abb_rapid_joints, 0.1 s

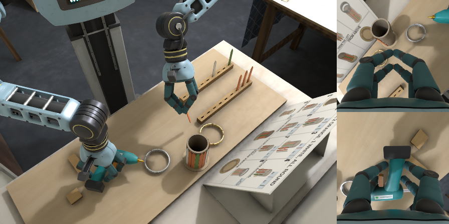R joints 74 30 -86 81 -110 87 0, 541 -159 76, 7 -12 -99, -62 -78 5, 30, tips 19 -17 131, 19 29 131, -19 26 131, -19 -38 131. L joints 104 44 -116 123 55 -60 146, 498 110 155, 53 -11 -84, -52 -83 -22, 0, tips 19 7 130, 19 -6 130, -19 -6 131, -19 8 131. Torso joints 751. Base. Camera 893 -107 777, -52 23 -82, 43 90 -3
T_ROB_R: MoveAbsJ [74.3,30.3,-85.9,81.2,-110.4,87.0,-0.1], vmax, fine, tool0;
T_ROB_R: g_MoveTo 29.6;
T_ROB_R: Set_thumb [18.7,-16.9,131.3];
T_ROB_R: Set_index [18.6,28.9,131.3];
T_ROB_R: Set_middle [-18.6,25.7,131.2];
T_ROB_R: Set_ring [-18.6,-37.9,131.0];
T_ROB_L: MoveAbsJ [104.0,44.0,-115.9,122.6,55.2,-60.3,145.6], vmax, fine, tool0;
T_ROB_L: g_MoveTo 0.0;
T_ROB_L: Set_thumb [19.0,6.8,130.2];
T_ROB_L: Set_index [18.6,-6.5,130.4];
T_ROB_L: Set_middle [-18.6,-6.3,130.6];
T_ROB_L: Set_ring [-18.6,8.5,130.6];
Set_torso [750.9];
Set_base [0.0,0.0,0.0];

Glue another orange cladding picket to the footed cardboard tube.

T_ROB_R: MoveAbsJ [74.3,31.3,-85.7,81.8,-110.0,87.3,-0.5], vmax, fine, tool0;
T_ROB_R: g_MoveTo 14.5;
T_ROB_R: Set_thumb [18.5,-11.7,129.5];
T_ROB_R: Set_index [19.6,22.1,130.1];
T_ROB_R: Set_middle [-16.6,17.2,129.0];
T_ROB_R: Set_ring [-18.6,-30.4,130.6];
T_ROB_L: MoveAbsJ [100.2,27.2,-112.8,113.9,53.5,-71.9,161.5], vmax, fine, tool0;
T_ROB_L: Set_thumb [19.0,4.6,129.5];
T_ROB_L: Set_index [18.6,-2.3,128.8];
T_ROB_L: Set_middle [-18.6,-2.1,128.7];
T_ROB_L: Set_ring [-18.6,4.5,128.4];
Set_base [-0.1,0.0,0.0];
